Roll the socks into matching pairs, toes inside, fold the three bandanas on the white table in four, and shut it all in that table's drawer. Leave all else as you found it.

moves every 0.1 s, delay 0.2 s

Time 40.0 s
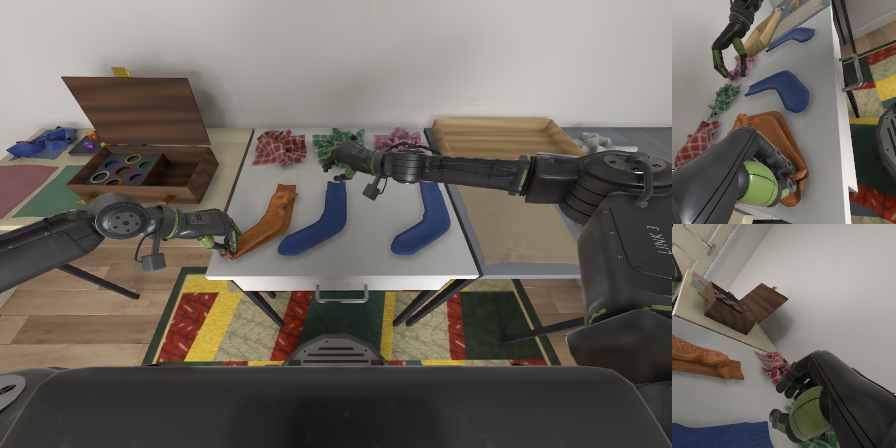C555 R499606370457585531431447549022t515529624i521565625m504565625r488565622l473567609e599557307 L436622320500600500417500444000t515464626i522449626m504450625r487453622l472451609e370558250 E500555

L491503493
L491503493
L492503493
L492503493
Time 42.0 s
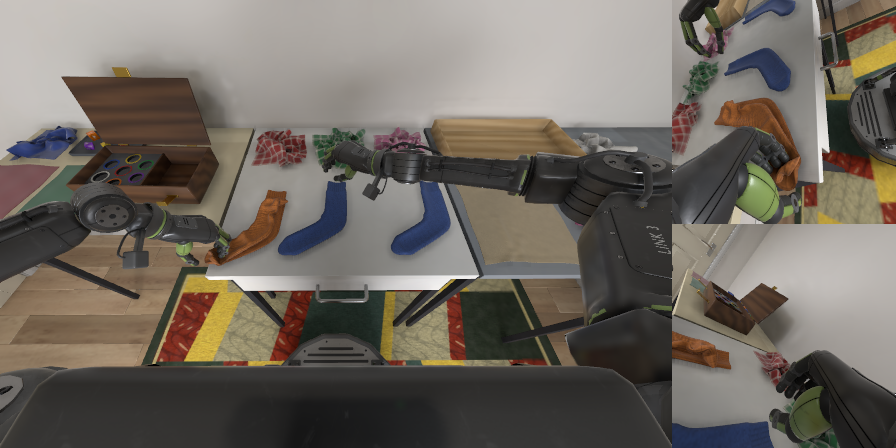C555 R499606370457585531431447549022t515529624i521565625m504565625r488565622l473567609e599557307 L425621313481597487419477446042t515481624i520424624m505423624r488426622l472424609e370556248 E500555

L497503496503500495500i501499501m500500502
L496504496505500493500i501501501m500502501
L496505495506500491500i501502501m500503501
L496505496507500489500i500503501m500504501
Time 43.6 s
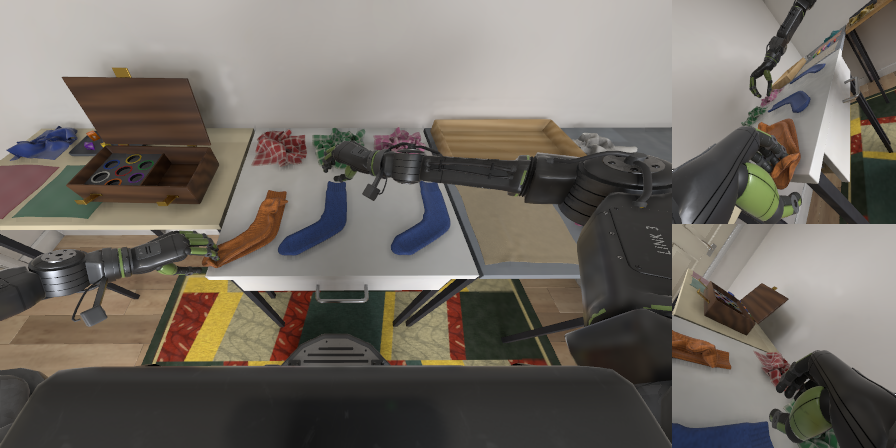C555 R499606370457585531431447549022t515529624i521565625m504565625r488565622l473567609e599557307 L423625311533592522424539449039t515481624i521427626m504426625r488425622l472424609e369549232 E500555

hold
Lt500498500i500502500m500503500r500502500l500503500
L501502500t500490500i501509500m500505500r500510500l500506500
L503501501t500495500i501506500r500505500
L504501501t500496500i500504500m500505500r500505500l501506500
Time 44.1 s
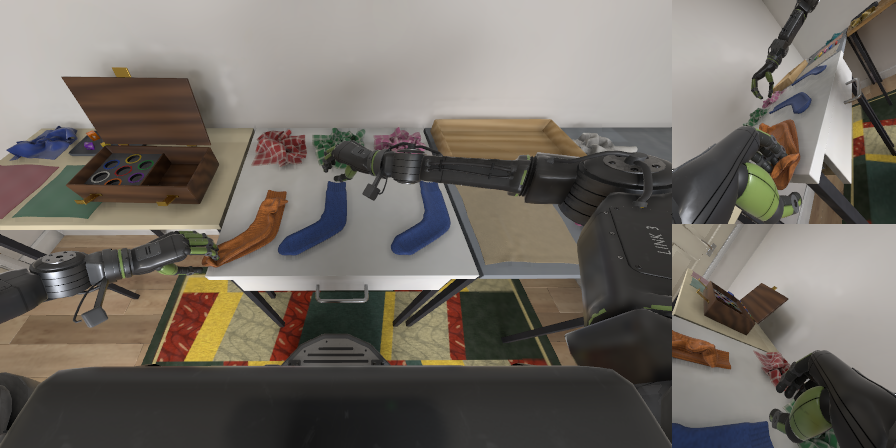C555 R499606370457585531431447549022t515529624i521565625m504565625r488565622l473567609e599557307 L423625311534591523424541449038t515480624i520427625m504427625r488426622l472424609e369549231 E500555

L503501501t500497500i500504500m500505500r500503500l501504500
L503501501500500501500m500505500
L504500501499499502500t500499500i500501500m500501500r500504500l500504500
L504500501497500504500t500494498i500503499m500502499r500505500l500505500
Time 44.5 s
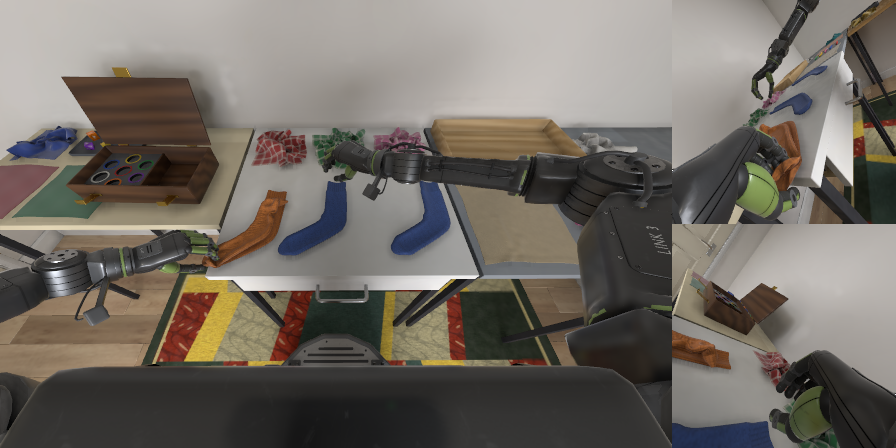C555 R499606370457585531431447549022t515529624i521565625m504565625r488565622l473567609e599557307 L424625311534591522424541449027t515474624i521433625m504431625r488433622l473432609e369549232 E500555

L503500501496500505500t500499500i500501500m500501500r500504500l500504500
L503499501496500507500t500494499i500503500
L503499500495500509500t501491498i500505499m500502500l500501500
L503499500493500510500t500501500i500499500m500500501r500499500l500499500
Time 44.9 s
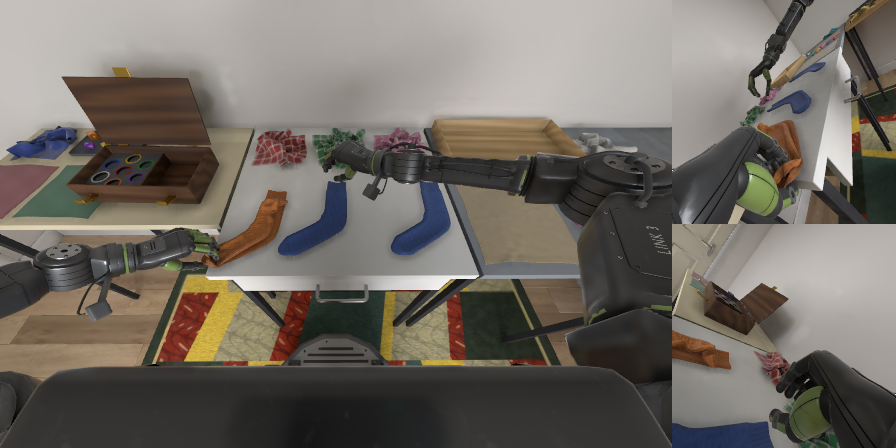C555 R499606370457585531431447549022t515529624i521565625m504565625r488565622l473567609e599557307 L425624312530594519423535447019t515469623i521436625m504434624r488438622l473437609e369549233 E500555

L503499501492500511500m500501500r500496500l500496500
L502499501492500512500t499507502i500497501m500500501
L502499500492500512500
L503499500492500512500
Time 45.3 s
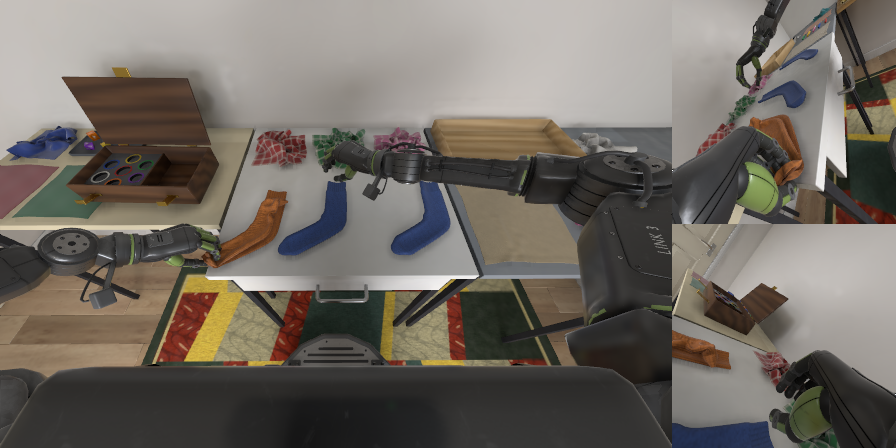C555 R499606370457585531431447549022t515529624i521565625m504565625r488565622l473567609e599557307 L425623312516598510419519445016t515468623i521437625m504436625r488438622l473436609e369548235 E500555

L503500501492500512500
L502500501495500508500
L501501499498500504500
hold
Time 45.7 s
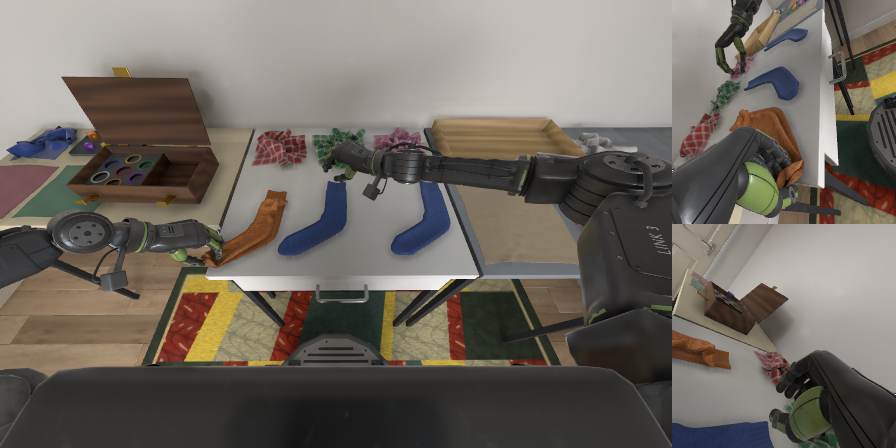C555 R499606370457585531431447549022t515529624i521565625m504565625r488565622l473567609e599557307 L425622312499600499417498444020t515471625i521436625m504436625r488435622l473433609e369550240 E500555

hold
L502502500498500501500t500496500i500502500m500503500r500503500l500502500
L504501501497500503500t500493500i500505500m500505500r500505500l500505500
L504501502497500504500i500505500m500505500r500505500
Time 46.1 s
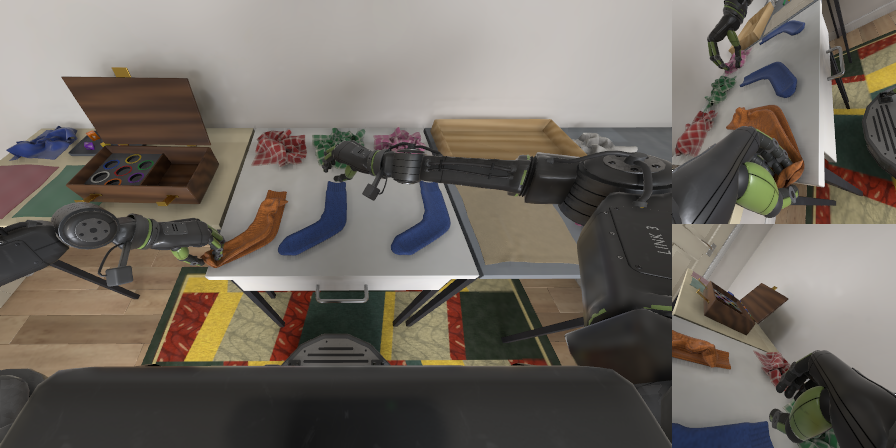C555 R499606370457585531431447549022t515529624i521565625m504565625r488565622l473567609e599557307 L425622312495600497417495444020t515471625i521436625m504436625r488435622l473433609e369550241 E500555

L504501502498500504500t500494500i500505500m500505500r500505500l500505500
L504501501498500503500t500495500i500505500m500505500r500505500l500505500
L504502501498500502500t500495500i500505500m500505500r500505500l500505500
Lt500494500i500505500m500505500r500505500l500505500
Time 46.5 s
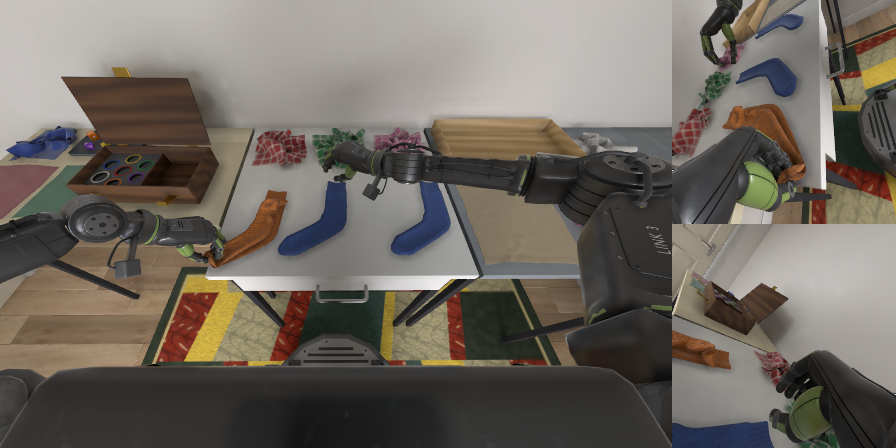C555 R499606370457585531431447549022t515529624i521565625m504565625r488565622l473567609e599557307 L426622313491599493418488444008t515465625i521441625m504442625r488440622l472438609e369552245 E500555

L502501500500500501500t501492499i500505500m500505500r500505500l500505500
Lt501493499i500506500m500505500r500505500l500505500
L502502499t501496498i500507498m500506499r500505500l500505500
Lt501492498i499504499m500502499r500505500l500505500
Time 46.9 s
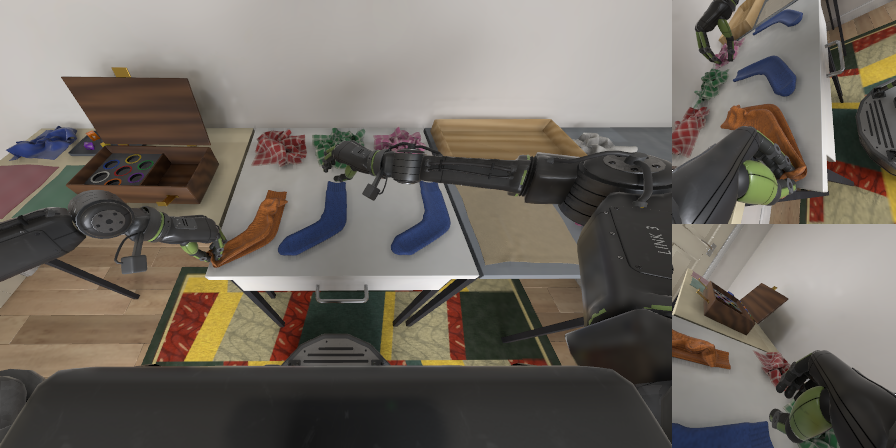C555 R499606370457585531431447549022t515529624i521565625m504565625r488565622l473567609e599557307 L427622314488599492418486444002t514463626i521445626m504446626r488447622l472445609e369552247 E500555

L501502499t501485496i499506498m500503498
Lt502478494i499507497m500503498
Lt502476492i499510496m501505498
hold
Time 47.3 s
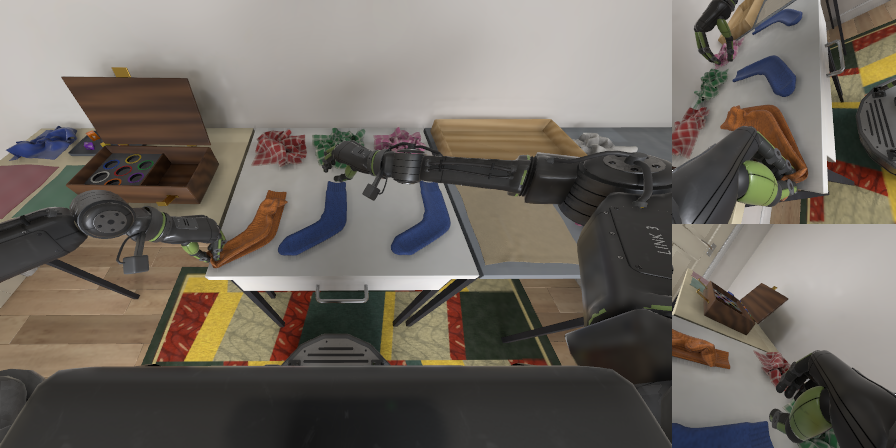C555 R499606370457585531431447549022t515529624i521565625m504565625r488565622l473567609e599557307 L427622314488599492418486444002t514465626i521448626m504449626r488452622l472450609e369552247 E500555

hold
R499501498500497500500 L502499500498500503500
R497500497500494500500 L504496501496500506500
R495500497500493500500 L505494502495500508500
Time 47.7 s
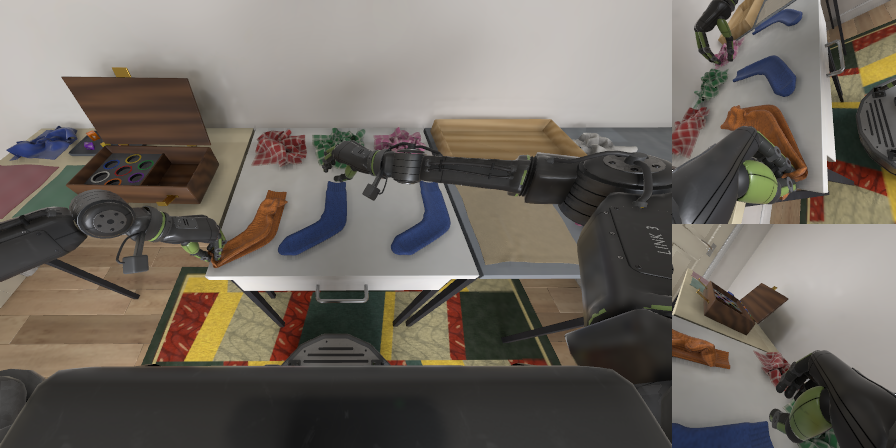C555 R499606370457585530430447549022t515529624i521565625m504565625r488565622l473567609e599557307 L427622314488599491418485444000t514463626i521447626m504448626r488453622l472451609e369552247 E500555

R495500496500492500500 L505493502495500508500
R495500495500491500500 L506494502494500510500e505499525
R495500496500491500500 L507495502493500511500e508500530
R494500496500490500500 L507496503492500512500
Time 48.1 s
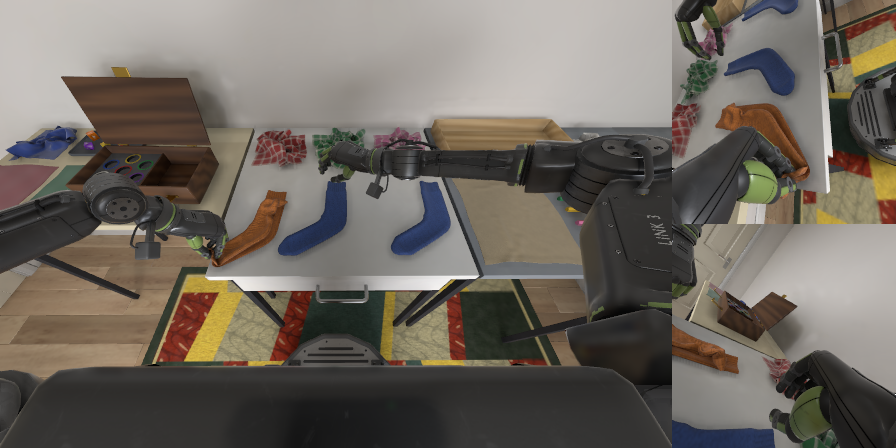C555 R496606369454585525425447540022t515529624i521565625m504565625r488565622l473567609e596552309 L428619315477596484421472446000t514463626i521447626m505448626r488453622l472451609e371554254 E500555

R495500496500490500500 L508498503491500513500
R495500496500490500500 L508499504491501514500
R495501496500490500500 L509500505491500514500
R494500495500491501500 L509501504492500513500
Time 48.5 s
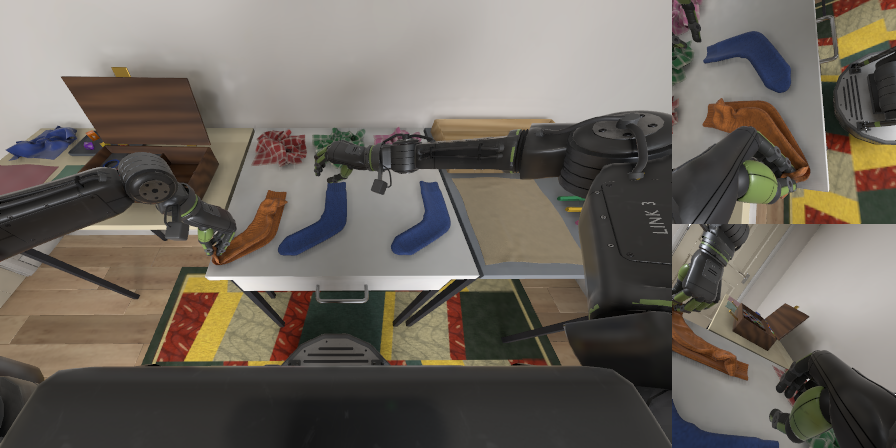C555 R493605367451585518420447529022t515529624i521565625m504565625r488565622l473567609e592546312 L431617316460587472428451451000t514463626i521447626m505448626r488453622l472451609e375555267 E500555

R494500495500491501500 L508501504493500512500
R495501495501490500500 L508502504493500510500
R495500495501490500500 L507504503494500509500
R496500495500492500500 L506505502495500508500
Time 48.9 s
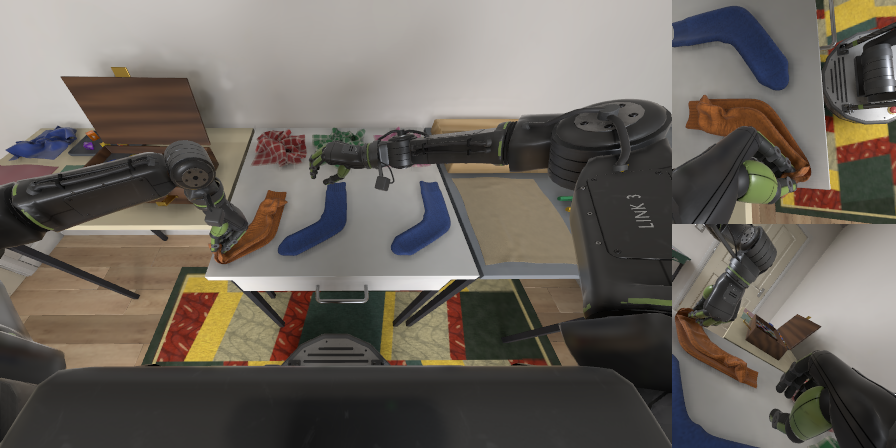C555 R491605365448585511417447517022t515529624i521565625m504565625r488565622l473567609e586544313 L433617318445574463439433458000t514463626i521447626m505448626r488453622l472451609e382556282 E500555

R497500495500493500500 L506504502496501507500
L504503501497501504500
R500501498500498500500 L502501500499500502500m500505497
hold
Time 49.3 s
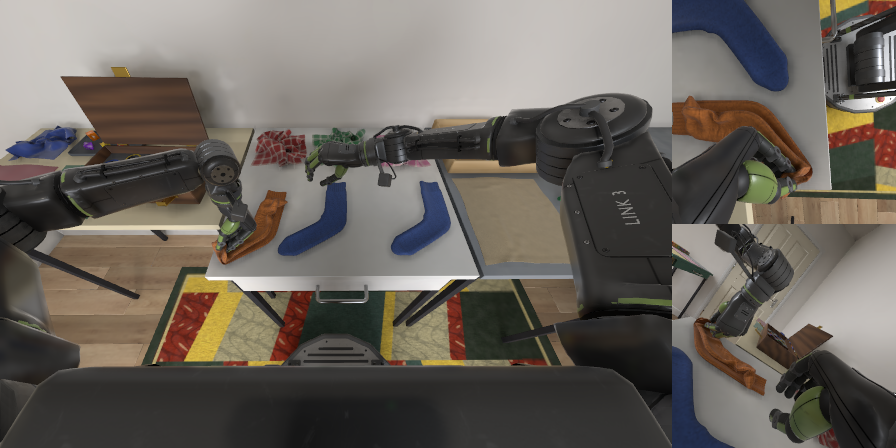C555 R489605363447585505416447507022t515529624i521565625m504565625r488565622l473567609e582543315 L435618319437565458446424464000t514463626i521447626m505448626r488453622l472451609e389557290 E500555

hold
L501501500501500499500
L503501501
L504501502500500499500
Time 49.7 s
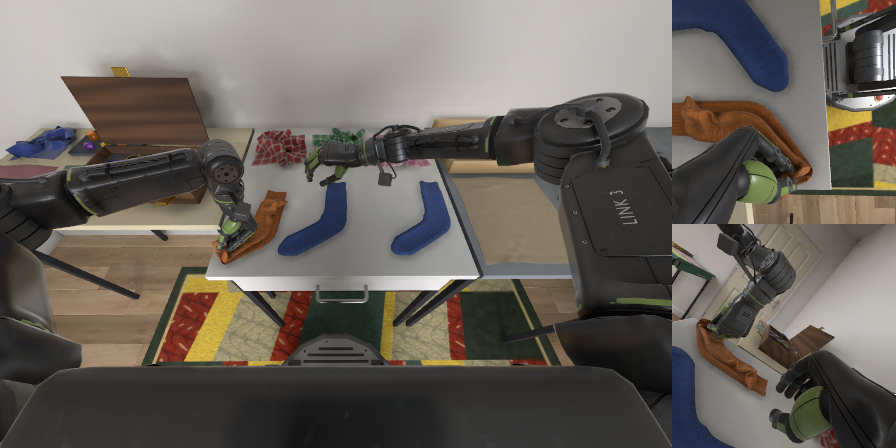C555 R489605363447585504415447506022t515529624i521565625m504565625r488565622l473567609e581543315 L435618319436564457447423464000t514463626i521447626m504448626r488453622l472451609e390557292 E500555

L504501502500500499500
L504500502
L504500501501500499500
hold
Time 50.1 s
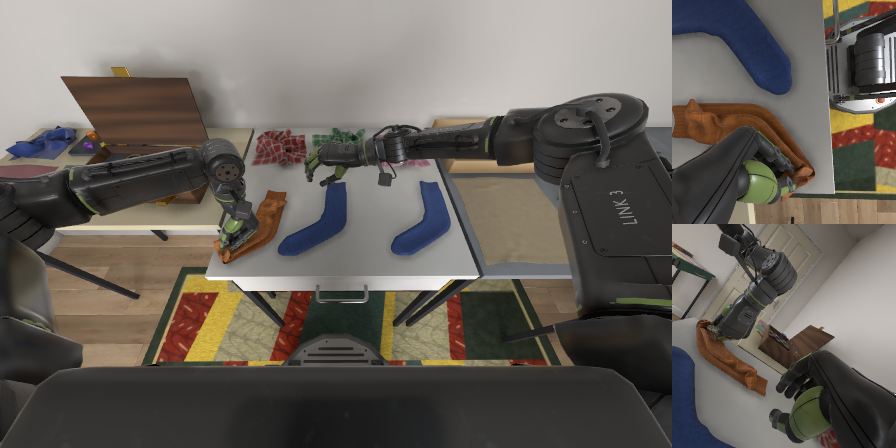C555 R489606363447585504415447506022t515529624i521565625m504565625r488565622l473567609e581543315 L436618320437565457446424464000t514463626i521447626m504448626r488453622l472451609e390558292 E500555

hold
hold
hold
L500500499503500496500t502479493i499511496m500505498
L499499499506500491500t502487495i499505498m500500499r499494500l499495501
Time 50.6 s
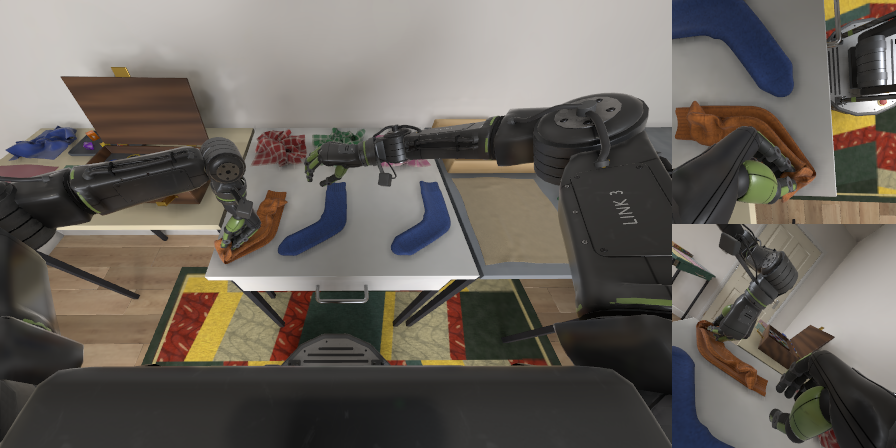C555 R489605363447585504415447506022t515529624i521565625m504565625r488565622l473567609e581543315 L437618320438566458445425463000t514463626i521447626m504448626r488453622l472451609e391558292 E500555

L498499499508500488500t501502498i500492500m500490500r499488500l499486501
L500499499510500486500t501512499i499491499m500487500r499480500l500479501
L501499499510500486500t501515499i500485500m500488499r500485500l501485500
L501499499510500486500t500513500i500488499m500490500r501492499l501493499
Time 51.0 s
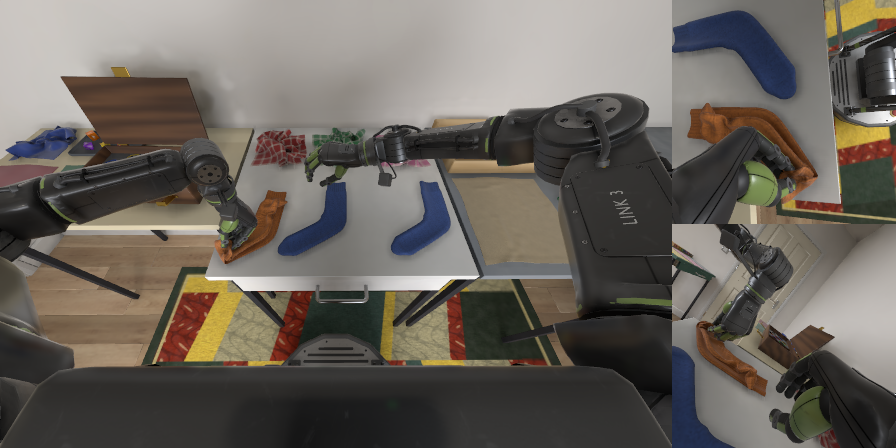C555 R489605363447585504415447506022t515529624i521565625m504565625r488565622l473567609e581543315 L437618321448578465436437457004t515462625i521443626m504443625r487445622l471443610e386558287 E500555

L502498500510500485500t500505500i500493500r501495500l501496499
L502498500509500485500
L501498500509499486500
L501499499510499486500
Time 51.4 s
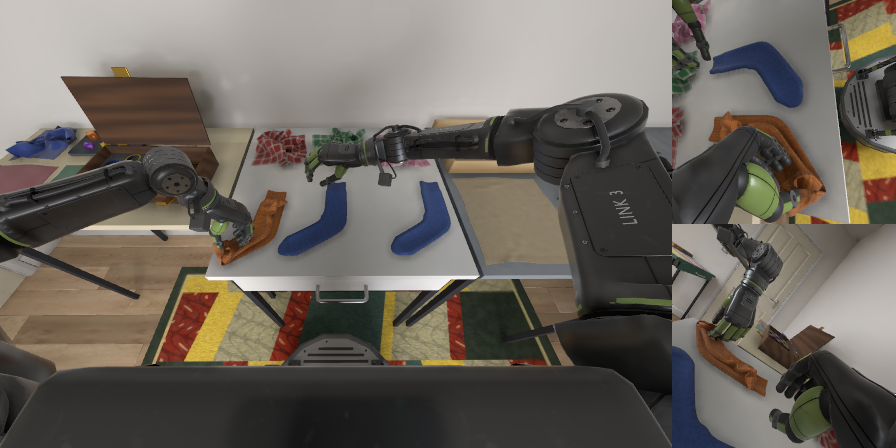C555 R489605363447585504415447506022t515529624i521565625m504565625r488565622l473567609e581543315 L438618321466591477424460449031t515476624i521430626m504431625r488432621l472430609e378557275 E500555

L501499499510500485500
L501500499510500485500
L500501499510500486500
L499501498510500486500
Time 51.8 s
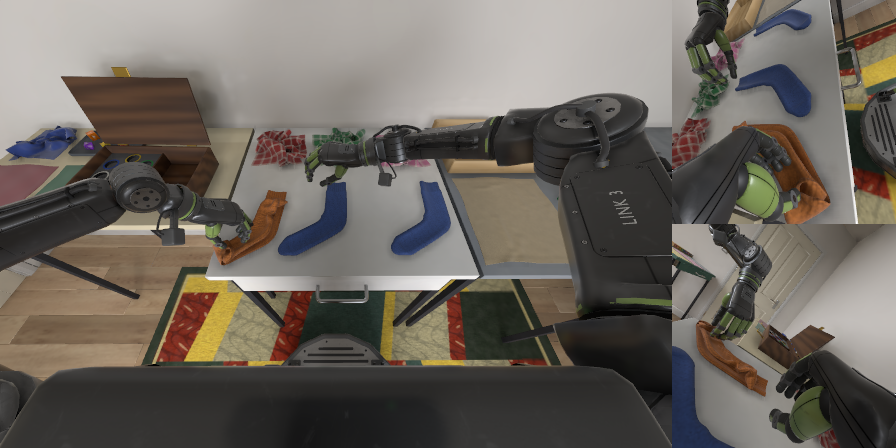C555 R489605363447585504415447506022t515529624i521565625m504565625r488565622l473567609e581543315 L439617322487599491418484444031t515476625i521430626m504431625r488431622l473429609e373557263 E500555

L498501497509500486500
L497502497509500486500
L497502498508500488500
L498502499507500490500
